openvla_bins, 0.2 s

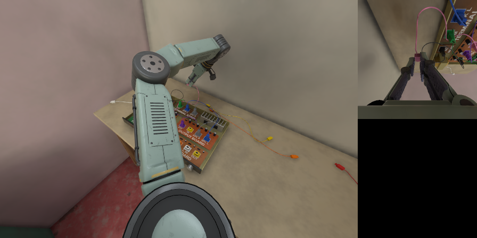R 69 -216 748, -41 35 84, -59 61 -54, 12. Base. Camera 548, 0 -67 -75

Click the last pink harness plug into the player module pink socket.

106 145 95 118 170 156 1 128 128 128
